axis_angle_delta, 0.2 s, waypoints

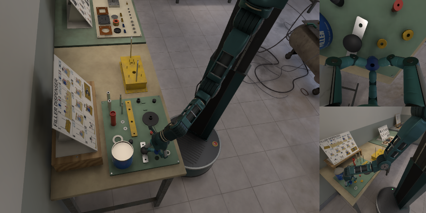R 535 -96 827, 0 -1 -100, -60 80 -1, 29, tips 0 -24 136, 20 11 136, -19 11 136. Base. Camera 1084 73 1974, -56 -22 -80, -51 85 13

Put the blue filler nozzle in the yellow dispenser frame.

position: -3.2 -3.4 2.5; rotation: 0.12 -0.03 -0.99 4.0; gripper: 1.4; thumb: 0.0 0.2 -0.2; index: -0.4 -0.3 -0.2; middle: 0.4 -0.2 -0.1
